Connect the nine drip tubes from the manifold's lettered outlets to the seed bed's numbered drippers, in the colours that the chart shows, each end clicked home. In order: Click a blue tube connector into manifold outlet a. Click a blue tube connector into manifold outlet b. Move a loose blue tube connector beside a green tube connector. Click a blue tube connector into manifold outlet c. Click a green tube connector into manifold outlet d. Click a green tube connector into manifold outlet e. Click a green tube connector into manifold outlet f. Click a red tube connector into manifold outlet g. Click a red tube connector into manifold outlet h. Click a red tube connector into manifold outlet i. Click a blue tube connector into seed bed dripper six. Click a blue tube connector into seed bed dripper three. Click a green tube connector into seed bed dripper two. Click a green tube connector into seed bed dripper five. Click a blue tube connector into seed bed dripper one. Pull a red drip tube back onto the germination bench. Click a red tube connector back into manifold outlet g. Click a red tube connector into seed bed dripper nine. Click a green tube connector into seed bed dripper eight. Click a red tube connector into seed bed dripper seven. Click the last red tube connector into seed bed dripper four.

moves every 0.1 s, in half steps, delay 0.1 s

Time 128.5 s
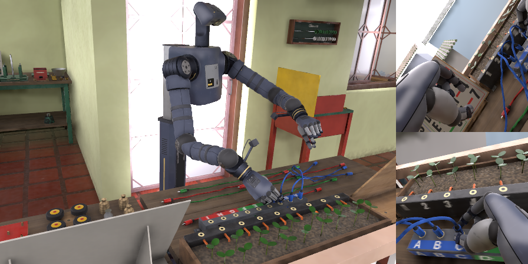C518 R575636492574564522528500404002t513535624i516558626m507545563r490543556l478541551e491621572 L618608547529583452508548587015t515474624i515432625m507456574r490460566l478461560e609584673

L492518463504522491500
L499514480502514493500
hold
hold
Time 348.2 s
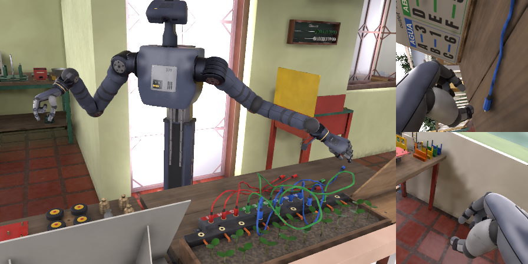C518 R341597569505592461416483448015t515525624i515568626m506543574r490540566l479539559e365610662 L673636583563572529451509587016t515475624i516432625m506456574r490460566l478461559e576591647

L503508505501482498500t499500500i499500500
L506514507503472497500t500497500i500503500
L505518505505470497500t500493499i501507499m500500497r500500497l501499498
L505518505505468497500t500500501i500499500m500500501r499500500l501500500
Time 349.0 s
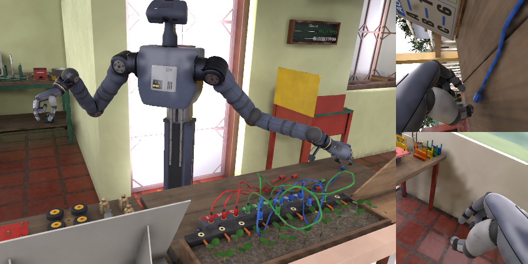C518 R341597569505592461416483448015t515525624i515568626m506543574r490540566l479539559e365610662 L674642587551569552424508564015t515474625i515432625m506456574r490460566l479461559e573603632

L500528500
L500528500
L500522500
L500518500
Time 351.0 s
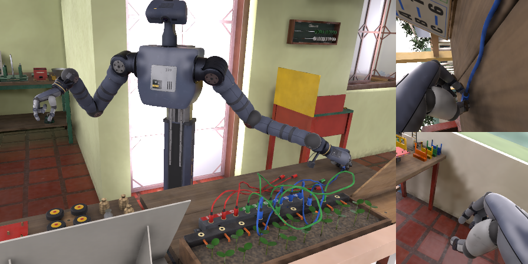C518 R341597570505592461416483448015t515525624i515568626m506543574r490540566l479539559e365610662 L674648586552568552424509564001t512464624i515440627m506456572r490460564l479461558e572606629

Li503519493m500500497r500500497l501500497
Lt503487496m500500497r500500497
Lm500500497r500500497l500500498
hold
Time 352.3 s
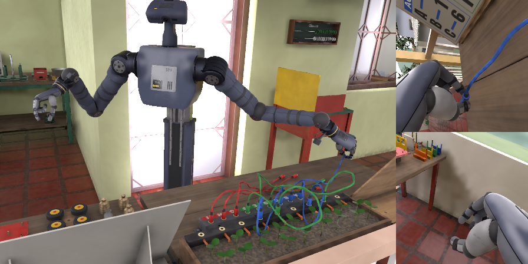C518 R341597570505592461416483448015t515525624i515568626m506543574r490540566l479539559e365610662 L675630584538584538425504566002t512465624i516442626m507455563r490459557l478459551e579596634

L516416459483504521500m500500501
L516420450483504521500l500500501
L516426442481504522500t502489497
L514432434481504522500
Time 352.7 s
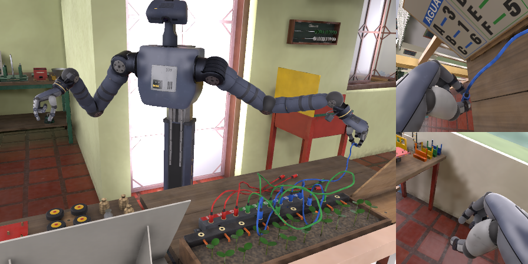C518 R341597570505592461416483448015t515525624i515568626m506543574r490540566l479539559e365610662 L678611574524594525426501568002t513465625i516441627m507455563r490457556l478459551e589585627

L506442430481504522500
L498448424482504519500
L486456423482504519500e519462447
L471464423480504520500e512472460
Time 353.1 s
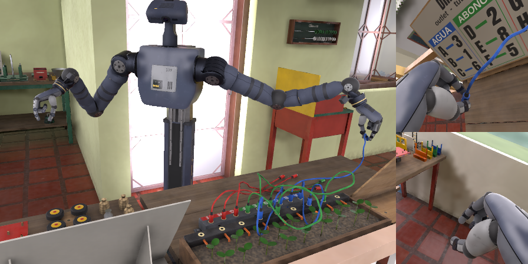C518 R341597569505592461416483448015t515525624i515568626m506543574r490540566l479539559e365610662 L679598558509599510429499570002t513465625i516441627m507455563r490457556l478459552e596575613

L456474427480504520500
L445482432481504522500
L438488438481504522500t502488496
L433492441481502522500t502487496i502514496
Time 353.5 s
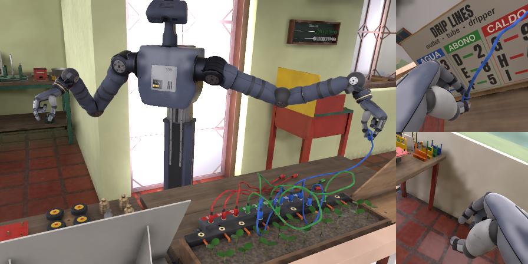C518 R341597569505592461416483448015t515525624i515568626m506543574r490540566l479539559e365610662 L669592541493600496431498573002t513465625i516441627m507455563r490457556l478459552e598572605

L427498445481502522500t502485495i502516494
L426500447481504522500t503484495i503518494m500500499l500500499
L427504449481504522500t503482494i503519493e486532502
L427508449479502522500t503480493i503520492
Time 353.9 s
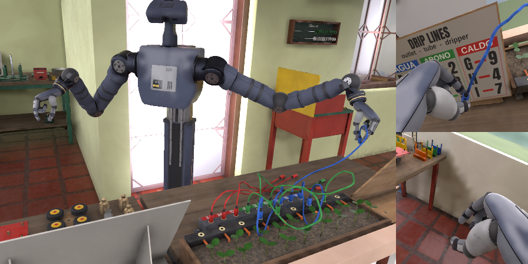C518 R341597569505592461416483448015t515525624i515568626m506543574r490540566l479539559e365610662 L653591528477596482433498574001t513465624i516442627m507455563r490457556l478459551e595578604

L428512447479500522500
L431516442480500520500t504481493
L436524438480500520500
L444534436479496522500
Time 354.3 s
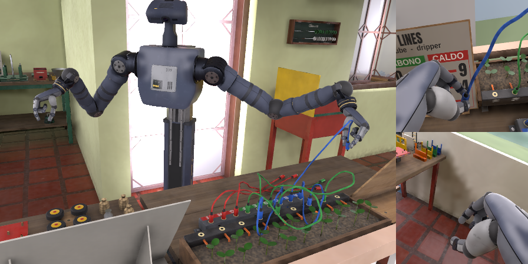C518 R341597570505592461416483448015t515525624i515568626m506543574r490540566l479539559e365610662 L636593516463587468434499575001t512464624i516442626m507455563r490457556l478459551e591586603

L457548439480492520500
L468562442482488517500
L480574449485480512500
L491582459489476507500
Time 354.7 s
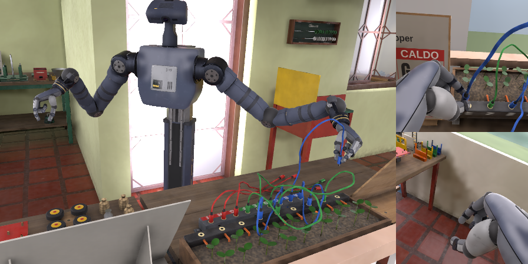C518 R341597569505592461416483448015t515525624i515568626m506543574r490540566l479539559e365610662 L626603501453575454430499571001t512465624i516442626m507455563r490457556l478459551e585596599

L499578471495472503500
L502566483497472503500
L502548491498474501500
L501534496500478500500t503485495i503515494
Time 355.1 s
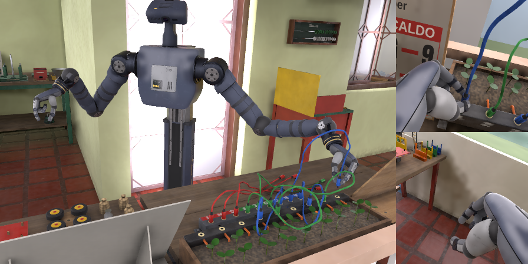C518 R341597569505592461416483448015t515525624i515568626m506543574r490540566l479539559e365610662 L625619494460571442417500556001t512465624i516442626m507455563r490457556l478459551e576605597

L499518498t503491498i502510497e489510505
L500506500499496498500e500500506
Lt502489497m500500501l501500501e501498504
hold
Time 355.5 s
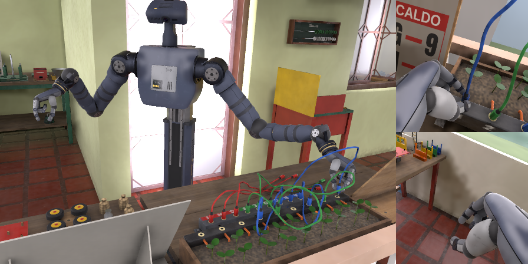C518 R341597569505592461416483448015t515525624i515568626m506543574r490540566l479539559e365610662 L625624493466571438412500548002t513465625i516441627m507455563r490457556l478459551e573608598

hold
hold
hold
L500500500
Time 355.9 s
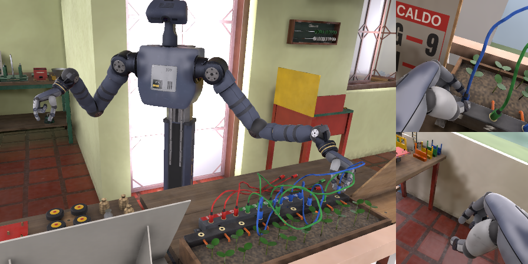C518 R341597569505592461416483448015t515525624i515568626m506543574r490540566l479539559e365610662 L625624493466571438412500548002t513465625i516441627m507455563r490457556l478459551e573608598

hold
hold
hold
hold
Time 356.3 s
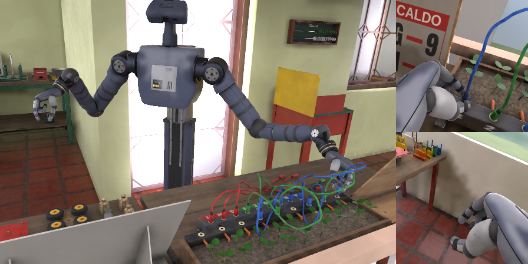C518 R341597569505592461416483448015t515525624i515568626m506543574r490540566l479539559e365610662 L625624493466571438412500548002t513465625i516441627m507455564r490457556l478459551e573608598

hold
hold
hold
hold
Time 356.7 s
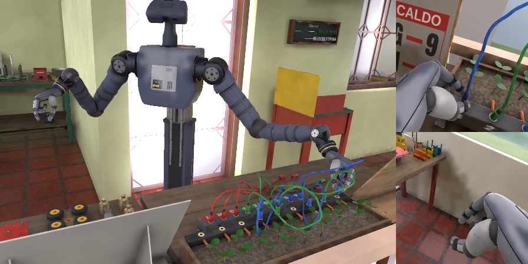C518 R341597569505592461416483448015t515525624i515568626m506543574r490540566l479539559e365610662 L625624493466571438412500548002t513465625i516441627m507455564r490457556l478459551e573608598

hold
hold
L500502500506500498500
L498506501511500495500
L500508500
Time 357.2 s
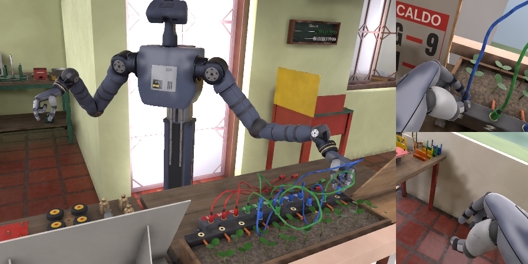C518 R341597569505592461416483448015t515525624i515568626m506543574r490540566l479539559e365610662 L625624493467572439412500548002t513465625i516441627m507455564r490457556l478459551e573607598

L500508500
L500510500501500498500
L500510500
L500508500t502488496i501512496
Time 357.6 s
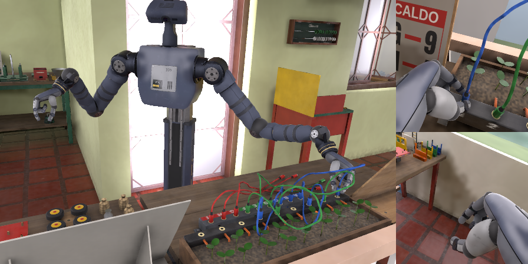C518 R341597570505592461416483448015t515525624i515568626m506543574r490540566l479539559e365610662 L625626493469575441412500548002t513465625i516441627m507455564r490457556l478459551e574607598

Lt502486496i502514496
L500506500500500500500t502485495i502515495m500500499
L500506500t502483494i503517494
Lt501482494i503520493
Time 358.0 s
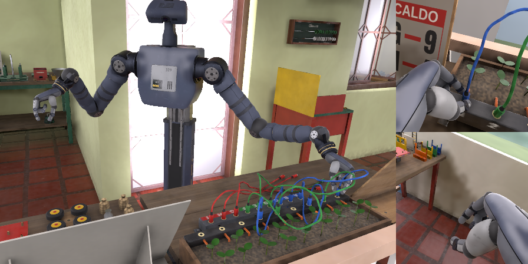C518 R341597570505592461416483448015t515525624i515568626m506543574r490540566l479539559e365610662 L625626493469575441412501548001t514464625i516441627m507455563r490457556l478459551e574607598

Lt501481493i503521492
Ll500500499
L500506500t502478491i504523490
L498512501499500498500t504468485i506533484m500500501l500499500
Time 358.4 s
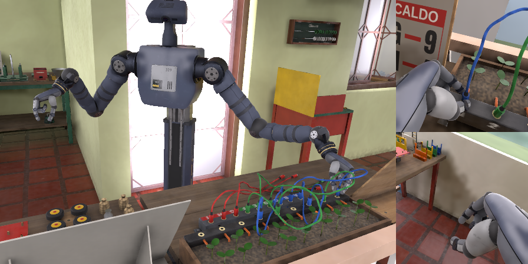C518 R341597570505592461416483448015t515525624i515568626m506543574r490540566l479539559e365610662 L625626493469575441412501548001t513464624i515441627m507455563r490457556l478459551e574607598

L499516502497500497500t504466483i507535482
L499522504497500495500t504466483
L499526502498500494500m500500499
L498524501501500496500i506536481
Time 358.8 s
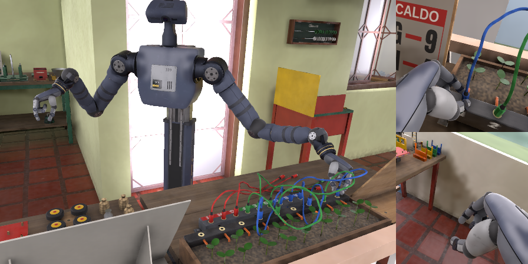C518 R341597570505592461416483448015t515525624i515568626m506543574r490540566l479539559e365610662 L625627493471574439412505548000t514463624i516441627m507455563r490457556l478458551e572609599

hold
hold
hold
L502524499502500501500
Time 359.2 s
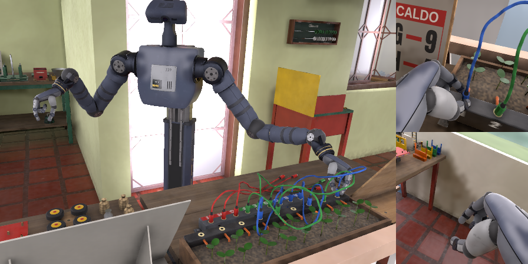C518 R341597570505592461416483448015t515525624i515568626m506543574r490540566l479539559e365610662 L625627493473574438412508547000t514463624i517441627m507455562r490457556l478458551e571609599

L502528499502500499500
L500532500501500498500
L500534500501500498500
L501528498
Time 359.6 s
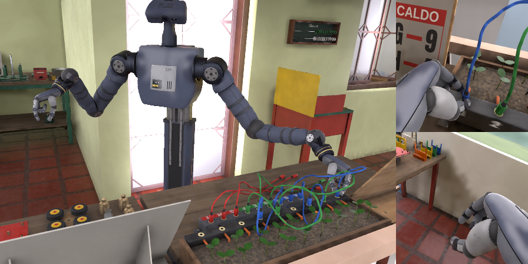C518 R341597570505592461416483448015t515525624i515568626m506543574r490540566l479539559e365610662 L625629494474574438412509547000t514463624i517441627m507455562r490457556l478458551e571610600

hold
hold
hold
hold
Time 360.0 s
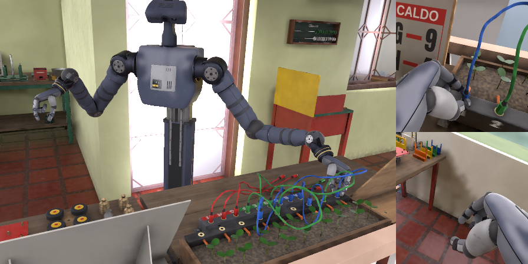C518 R341597570505592461416483448015t515525624i515568626m506543574r490540566l479539559e365610662 L625629493475574437413511547000t515462624i517441627m507455562r490457556l478458551e571610600

L502518499505500505500
L501508498506500509500t501475489i504529487
L503504497506500509500t500491497i501511497
L501500498506500507500t501501500i500499500
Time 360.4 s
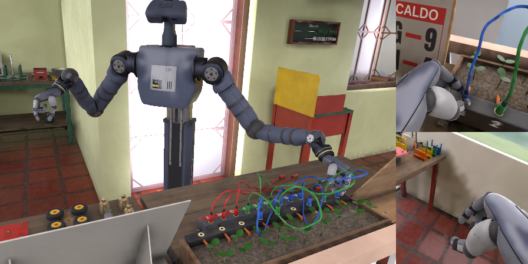C518 R341597570505592461416483448015t515525624i515568626m506543574r490540566l479539559e365610662 L625629493473574439412507548000t514463624i517441627m507455562r490457556l478458551e571609599

Lt501501500i500498500
Lt501502500i500497500
Lt501503500i500496500
Lt500511500i499490499m500500502r500500503l500500502
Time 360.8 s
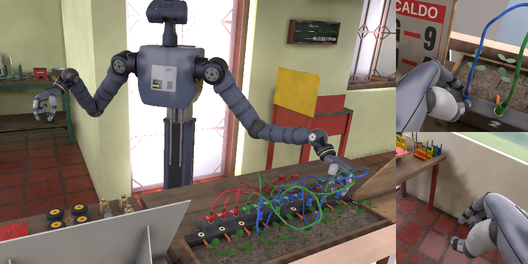C518 R341597569505592461416483448015t515525624i515568626m506543574r490540566l479539559e365610662 L625629493471575441412503548004t514466624i517438627m507455562r490457556l478458551e572608598

Li499493499m500501507r500501504l501502505
Lt500506500i499497499m500501508r500504505l501504505
Lm500501508r500502505l501502505
Lm500500502r500499504l500500503
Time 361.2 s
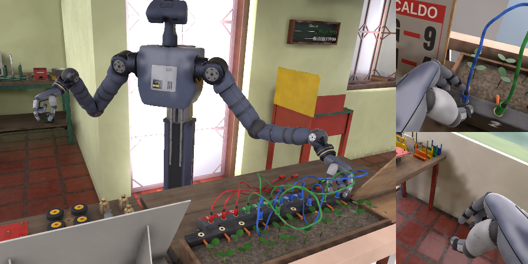C518 R341597569505592461416483448015t515525624i515568626m506543574r490540566l479539559e365610662 L625629493471575441412503548017t514475624i516431626m507456568r490459560l479460555e572608598

Lt500499500m499500502r500499503l500500502
Lm499500502r500500502l500500502
hold
Lm500500502r500501501
L500498500
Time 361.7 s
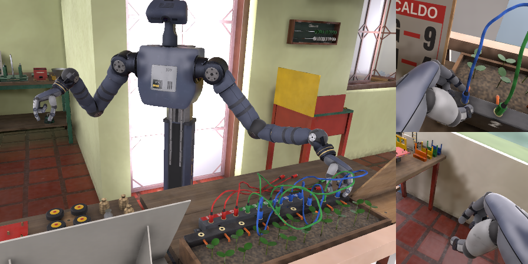C518 R341597569505592461416483448015t515525624i515568626m506543574r490540566l479539559e365610662 L625629493471575440412503548015t515474624i516431626m506457573r490459565l478461559e572608598

L503492505
L505484511
L507472517504502493500
L511462524510506485500
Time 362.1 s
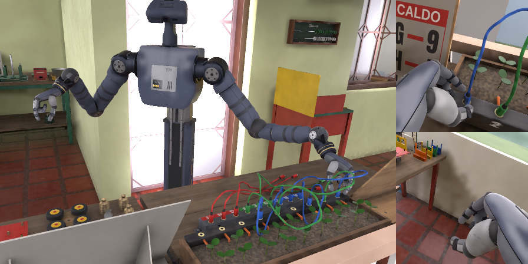C518 R341597569505592461416483448015t515525624i515568626m506543574r490540566l479539559e365610662 L626626495471575441412504548015t515474624i516431626m506457574r490460566l478461560e573608599

L512452530515510479500
L511450532518514475500
L509448535520514474500
L508450537520514474500
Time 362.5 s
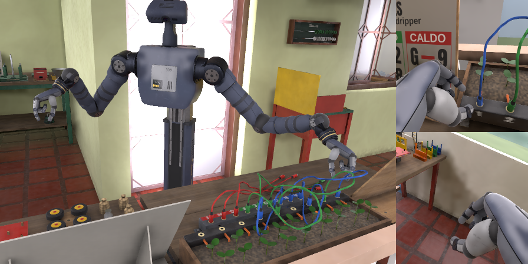C518 R341597569505592461416483448015t515525624i515568626m506543574r490540566l479539559e365610662 L629616502481586452418512556015t515474624i516431626m506457574r490460566l478461560e578603604

L506452540520514472500
L503454541520514472500
L502458545520512474500
L500464548520512474500
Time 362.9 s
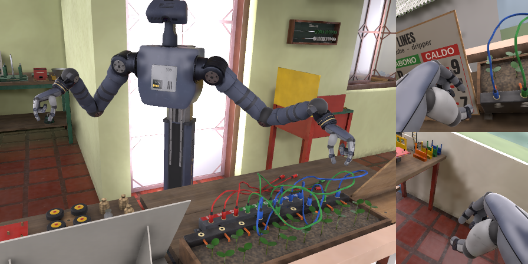C518 R341597569505592461416483448015t515525624i515568626m506543574r490540566l479539559e365610662 L631606511496594467428520566015t515474624i516431626m506457574r490460566l478461560e584597610

L495474553520514472500
L492488556520514472500
L489510553518514475500
L488530547518514475500
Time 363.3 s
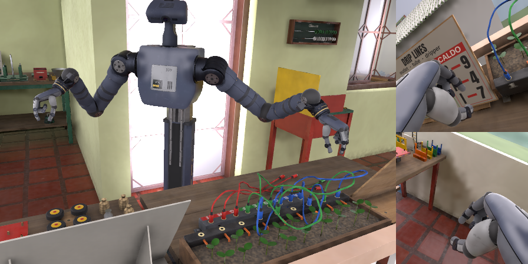C518 R341597569505592461416483448015t515525624i515568626m506543574r490540566l479539559e365610662 L630601524514597481439524576015t515474624i516431626m506457574r490460566l478461560e585594619

L487546537520512474500
L486556526520512472500
L489560520520514472500e488500534
L489562513520514474500e491498527
